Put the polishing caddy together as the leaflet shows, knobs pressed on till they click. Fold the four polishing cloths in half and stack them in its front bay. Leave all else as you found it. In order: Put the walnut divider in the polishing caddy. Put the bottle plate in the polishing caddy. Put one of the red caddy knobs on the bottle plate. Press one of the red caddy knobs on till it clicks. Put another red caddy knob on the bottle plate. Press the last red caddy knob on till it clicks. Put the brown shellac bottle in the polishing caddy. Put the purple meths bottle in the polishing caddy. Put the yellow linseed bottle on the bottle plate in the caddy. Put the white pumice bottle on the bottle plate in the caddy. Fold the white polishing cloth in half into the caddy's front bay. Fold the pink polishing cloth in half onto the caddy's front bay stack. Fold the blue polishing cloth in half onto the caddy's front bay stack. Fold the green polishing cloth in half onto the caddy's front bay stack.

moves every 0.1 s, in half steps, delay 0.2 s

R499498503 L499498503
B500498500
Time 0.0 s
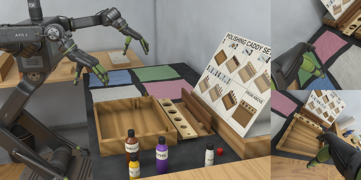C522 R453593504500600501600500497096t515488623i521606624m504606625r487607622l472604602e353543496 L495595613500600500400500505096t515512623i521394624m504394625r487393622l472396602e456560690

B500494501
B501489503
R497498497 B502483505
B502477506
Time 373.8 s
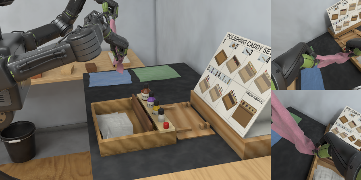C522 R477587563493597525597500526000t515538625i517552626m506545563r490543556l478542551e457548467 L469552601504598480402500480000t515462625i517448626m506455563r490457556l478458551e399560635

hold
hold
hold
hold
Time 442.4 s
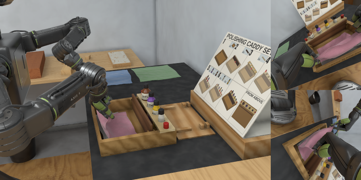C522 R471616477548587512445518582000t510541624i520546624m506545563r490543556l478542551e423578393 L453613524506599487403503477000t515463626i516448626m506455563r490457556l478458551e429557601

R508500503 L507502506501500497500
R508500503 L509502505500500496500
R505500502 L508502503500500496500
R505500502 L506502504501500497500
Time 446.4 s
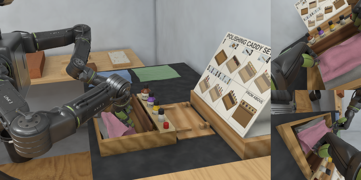C522 R488628481548587512445519582000t510541624i520546624m506545563r490543556l478542551e432586402 L472627529527596492406524477000t515463626i516448626m506455563r490457556l478458551e430566602

R505506502 L503508503501500497500
R503506503 L504508505501500497500
R503508503 L503508503
R503508501 L503506503499500498500
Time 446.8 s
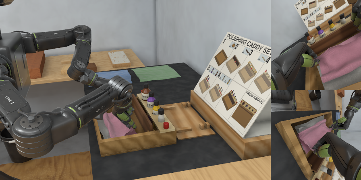C522 R490630482548587512446518582000t510541624i520546624m506545563r490543556l478542551e433587403 L473629529528596493406526478000t515463626i516448626m506455563r490457556l478458551e430568601

R503506501 L502504504500500496500
hold
L499500503
hold
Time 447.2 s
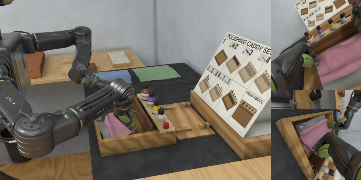C522 R491632482548587512445519582000t510541624i520546624m506545563r490543556l478542551e434588403 L474630530530595493407528478000t515463626i516448626m506455563r490457556l478458551e430569601

hold
hold
R501502502 L498502501
R501506502 L499506503
R501508502 L502510504499500498500
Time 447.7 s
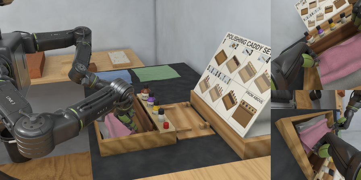C522 R491632482548587512446519582000t510541624i520546624m506545563r490543556l478542551e434588403 L475631530530595493407528478000t515463626i516448626m506455563r490457556l478458551e430569601

R501508502 L502510504
R501508502 L501510502501500497500
R503508501 L501508502
R503508501 L499508503501500497500
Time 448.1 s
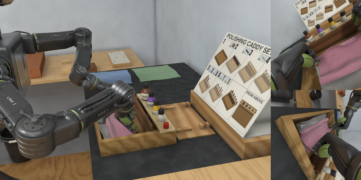C522 R492634482548587512446519582000t510541624i520546624m506545563r490543556l478542551e434589404 L475633530531595493407529478000t515463626i516448626m506455563r490457556l478458551e430571601

R501506502 L499508503
R501506502 L501508502
L501506502499500498500
R498500501
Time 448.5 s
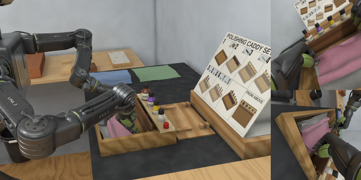C522 R492636482548587512445519582000t510541624i520546624m506545563r490543556l478542551e434590404 L476635530532595494407530478000t515463626i516448626m506455563r490457556l478458551e430572600

hold
hold
R498498501t506510497i499492496m500500501r500500501 Lt501486495i502511496m500500501l500500501
Rt506501499i498501500m500499505r500499502l501498503 Lt500495497i500502499m500501505r500500503
Rt506491500i498514501m500499509r500499505l501498506 Lt500505499i499491500m500501509r500504506l501501504
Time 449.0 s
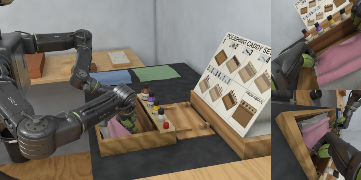C522 R492637482548587512446519582000t509541624i519546624m506545563r490543556l478542551e434590404 L476636530533594494407531478000t515463626i516448626m506455563r490457556l478458551e430573600

Rt507488501i497518501m500501507r500498505l501498507 Lt499508499i498485500m500499507r500503508l501502505
Rt507488501i497518500m500500506 Lt500509499i499485499m500500506
Rt502494500i498509500m500500502r500500502l500499503 Lt500506500i499492500m500500502r500500504
Rt500499500i499502500m500500502r500500502 Lt500502500i500498500m500500501l500500502
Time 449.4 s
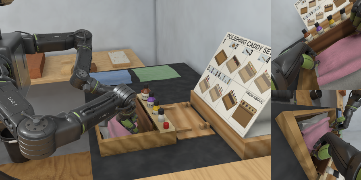C522 R493637482548587512446519582008t515530624i516563625m506545572r490541562l479539558e434590404 L476636530533594494407531478009t515470624i515436625m506455572r490460564l479460556e430573600

Rm500499501r500500502 Lm500501501
Rr500500502 Ll500500502
Rr500500502
hold
Rr500499501 L499496503l500501501
R498494501r500499501 L499494503
R498490501 L501490502
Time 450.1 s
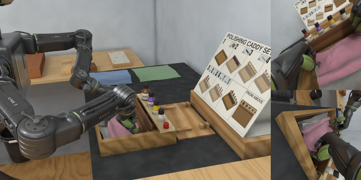C522 R493637482548587512446519582010t515529624i515565625m507543574r490541565l479539559e434590404 L476636530533594494407531478011t515472624i515434625m507457574r490460566l478460559e430572600

R497486499e504488498 L501486502l501500500
R497482499 L499482503
R497476499 L497478503
R497472499 L500474504
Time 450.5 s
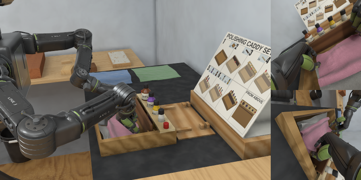C522 R493635482548587512445519582010t515529624i515565625m507543574r490540566l479539559e434588404 L477634530533594494407531478011t515472624i515434625m507457574r490460566l479461560e430571601

R497468499 L498470505
R496466502 L494466502
R494464501 L493462503
R492462501 L491464504
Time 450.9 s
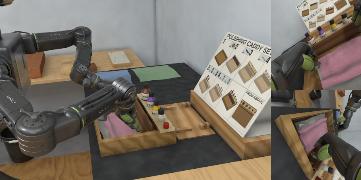C522 R492629481548587512446519582010t515529624i515565625m507543574r490540566l479539559e435586403 L477628531533594494407531478011t515472624i515434625m507457574r490460566l479461559e430567602

R488464503 L489464505
R486466504 L485466504
R488474503 L489474505
R492486501 L493486503
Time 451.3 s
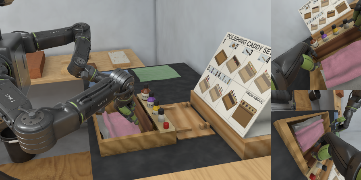C522 R491622482548587512446519582010t515529624i515565625m507543574r490540566l479539559e435584403 L475621531533594494407531478011t515472624i515434625m507457574r490460566l479461559e429563603

hold
hold
hold
hold
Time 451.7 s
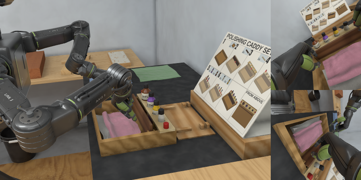C522 R490620482548587512446519582010t515529624i515565625m507543574r490540566l479539559e434583402 L474619532533594494407531478011t515472624i515434625m507457574r490460566l479461559e428562604

L498500501
hold
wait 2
R495492509503508501500t500487500i500512500 L497494508t500512500i500488500
R491488515503516503500t500479500i500520500 L493488514501500502500t500519500i500481500
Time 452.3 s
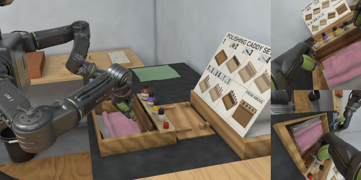C522 R490620482548587512446519582010t515529624i515565625m507543574r490540566l479539559e434583402 L474619532533594494407531478011t515472624i515434625m507457574r490460566l479461559e428562604

R488486518504520505500t500482500 L491484519500502504500
R489486520504520505500i500509500 L489486520500502504500
R487486521507522506500 L490486522
R488486523507526506500 L490488522500500504500
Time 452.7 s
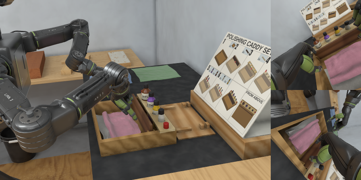C522 R488618485547588509456514589039t515510625i515584625m506543574r490540566l479539559e434583402 L473617535530595494407529479038t515490625i515416625m506457574r490460566l479461559e426560608

R486486523507528506500 L491486524500500504500
R485486526505528507500 L489486524500502504500
R485488526506530508500 L488488527500502504500
R485488526508530508500 L488490527501502506500
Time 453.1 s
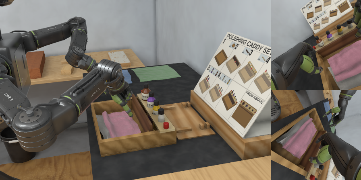C522 R485615489543590504475508596040t515509625i515585625m506543574r490540566l479539559e435583403 L471614540528596494406526479040t515491624i515416625m506457574r490460566l479461559e422558612

R483488527508532508500 L488490527
R484488529508534508500 L486490528500500504500
R484490529508534508500e510498509 L487490530501500506500
R484492529508534509500e514494512 L487490532501502506500
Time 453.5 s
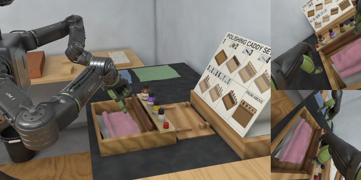C522 R482613495538592499498502600040t515509625i515585625m506543574r490540566l479539559e437583404 L468613545524597493405522480040t515491624i515416625m506457574r490460566l479461559e418556618

R482492529508534509500e516500517 L487492532501502506500
R482492529508536509500 L485494530501502506500
R482492529508536508500 L487492530501500506500
R482496529508536509500 L487496530501500506500
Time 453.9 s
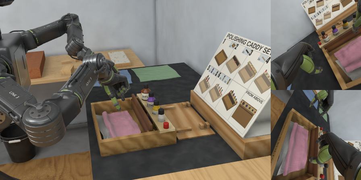C522 R479612501531595496523497597040t515509625i515585625m506543574r490540566l479539559e440583408 L465611552519598494403518482040t515491624i515416625m506457574r490460566l479461559e412555624

R482496529508538509500 L487494532500502504500
R482496529508538509500 L486496532500502504500
R482496529508536509500 L485498530501502506500
R484496529508536509500 L486498528501500506500
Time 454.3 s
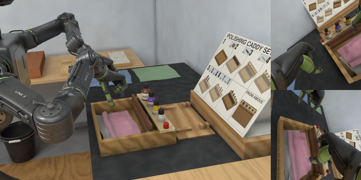C522 R475611507523597494549494587040t515509625i515585625m506543574r490540566l479539559e445585415 L463610559515599494403514482040t515491624i515416625m506457574r490460566l479461559e405554629

R484498529508536508500 L487498530501500506500
R483500527508534508500 L487500530501502506500
R483500527508534508500 L486500528501502506500
R484502524508534508500 L488500527e471494514
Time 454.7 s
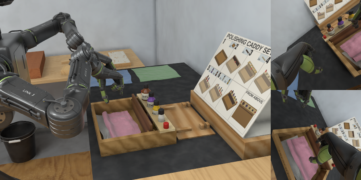C522 R471611513515599496570493571040t515509625i515585625m506543574r490540566l479539559e450587424 L460611565510599494402509483040t515491624i515416625m506457574r490460566l479461559e399555634

R484502524508532508500 L488502527500500504500e471496514
R483504522508530508500 L489504524501502506500
R485504522506530508500 L488504523
R485506522506530508500 L488504523502500504500
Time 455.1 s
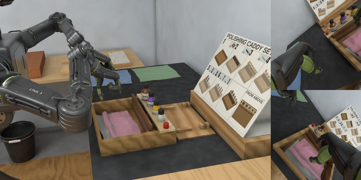C522 R468612518508600499586494551040t515509625i515585625m506543574r490540566l479539559e453589433 L458612571507600494401505484040t515491624i515416625m506457574r490460566l479461559e392555637

R487506521505528507500e511504541 L490504522500500504500
R488506518505526507500e512492532 L492504521500502504500
R487504516507524506500e511484526 L491506519502502504500
R487504516506522504500e512476523 L490506517502500504500
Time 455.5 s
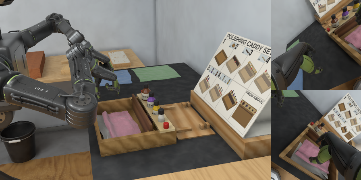C522 R465614523502600502595497532040t515509625i515585625m506543574r490540566l479539559e456590442 L455613576503600494401502485040t515491624i515416625m506457574r490460566l479461559e387556640

R489506515504520505500e511476521 L491506515502500504500
R491506510504518505500e508478518 L493506514500500504500
R493502505e504490509
Re502494504 L498500501500500500500
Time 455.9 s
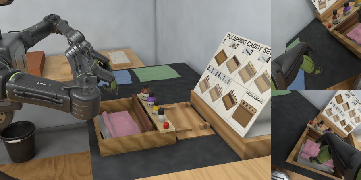C522 R463616527499600506599500517040t515509625i515585625m506543574r490540566l479539559e458585447 L454615580500600494401500485040t515491624i515416625m506457574r490460566l479461559e384557641

R499498498500500500500
hold
hold
hold
R498498496 L498498496
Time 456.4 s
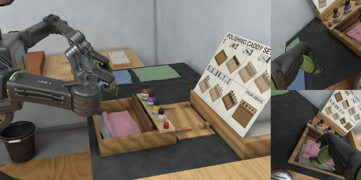C522 R463616527499600506599500516040t515509625i515585625m506543574r490540566l479539559e458584447 L454615580500600494401499485040t515491624i515416625m506457574r490460566l479461559e383558641

R499500494 L498496494
hold
R498498496
L499498498
hold
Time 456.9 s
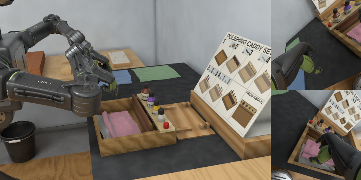C522 R463616527499600506599500516040t515509625i515585625m506543574r490540566l479539559e458585447 L454615580500600494401499485040t515491624i515416625m506457574r490460566l479461559e384557641

B500502500
B499507500
B499516500
B498525500
B497532500
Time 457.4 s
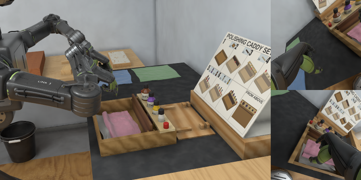C522 R462616528499600506599500516040t515509625i515585625m506543574r490540566l479539559e457584450 L453615582500600495401499485040t515491624i515416625m506457574r490460566l479461559e383557644

B497539501
B497546501
B496551500
B495555500
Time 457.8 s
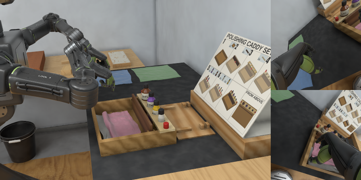C522 R457616545499600506599500516040t515509625i515585625m506543574r490540566l479539559e453584466 L448615598500600495401499485040t515491624i515416625m506457574r490460566l479461559e378557660

B495559501
B495562501
B495564500
B495564500
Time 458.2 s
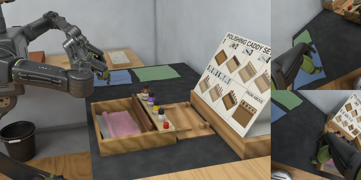C522 R450616569499600506599500516040t515509625i515585625m506543574r490540566l479539559e445584490 L441615623500600494401499485040t515491624i515416625m506457574r490460566l479461559e371557684

B495562501
B495560501
B495557501
B496553500
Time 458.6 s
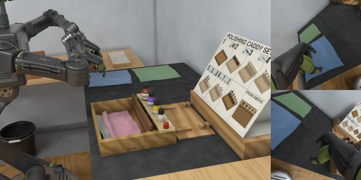C522 R442616596499600506599500516040t515509625i515585625m506543574r490540566l479539559e438585516 L433615650500600494401499485040t515491624i515416625m506457574r490460566l479461559e362557710

B496548500
B497542500
B497535501
B498527501
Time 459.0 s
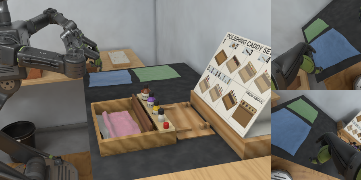C522 R436616616499600506599500516040t515509625i515585625m506543574r490540566l479539559e431585536 L426615670500600494401499485040t515491624i515416625m506457574r490460566l479461559e357557730

B498519500
B499511500
hold
hold
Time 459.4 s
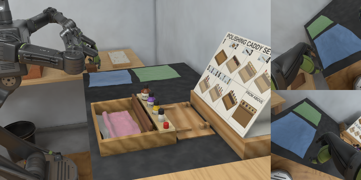C522 R433616625499600506599500516040t515509625i515585625m506543574r490540566l479539559e429585545 L424615678500600494401499485040t515491624i515416625m506457574r490460566l479461559e354557739

hold
hold
hold
hold
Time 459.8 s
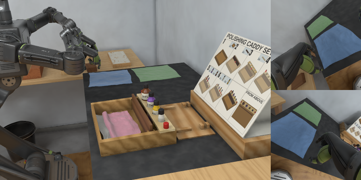C522 R434616625499600506599500516040t515509625i515585625m506543574r490540566l479539559e429585545 L424615678500600494401499485040t515491624i515416625m506457574r490460566l479461559e353557739

hold
hold
R499508498 L499506498
R498516501e501494497 L500516500
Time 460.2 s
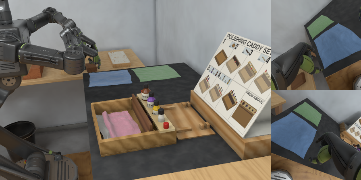C522 R433616625499600506599500516040t515509625i515585625m506543574r490540566l479539559e429584545 L424615678500600494401499485040t515491624i515416625m506457574r490460566l479461559e353557739

R496524502e502488495 L499524503
R496526502e500498496 L499528503
R496530502e497512499 L498532501
R496532502e496516502 L500532500
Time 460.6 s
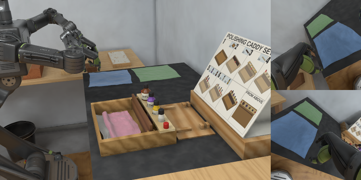C522 R433621626499600506599500516040t515509625i515585625m506543574r490540566l479539559e429584545 L424620679500600494401499485040t515491624i515416625m506457574r490460566l479461559e354560739

R496536502 L501534502
R497536503 L501534502
R497536503 L499534503
R496532502 L499532503
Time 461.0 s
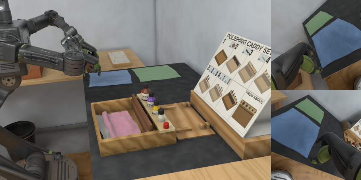C522 R433629627499600506599501516040t515509625i515585625m506543574r490540566l479539559e428588545 L424628680500600494401499485040t515491624i515416625m506457574r490460566l479461559e354563739

R496530502500502500500 L501530502
R498528501 L500528500
R498526501 L498526501
R496520500 L498520501
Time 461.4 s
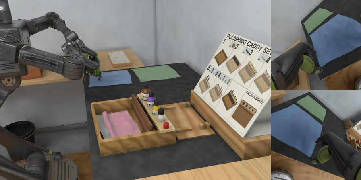C522 R432636628498600506599501515040t515509625i515585625m506543574r490540566l479539559e427592546 L425635680500600494401499485040t515491624i515416625m506457574r490460566l479461559e355566739

R496510500 L499510498
hold
L499498498
R499498498
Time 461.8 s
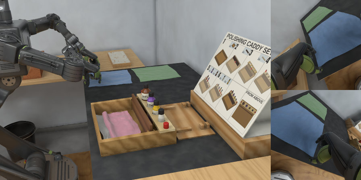C522 R432639628498600506599501516040t515509625i515585625m506543574r490540566l479539559e427594546 L425638681500600494401499485040t515491624i515416625m506457574r490460566l479461559e356568739

hold
R499502498499500498500 L497502499
R498508496 L497506499501500497500
R498510496501500497500 L497510499
R498510496 L498510496501500497500
R498510496501500497500 L499508498
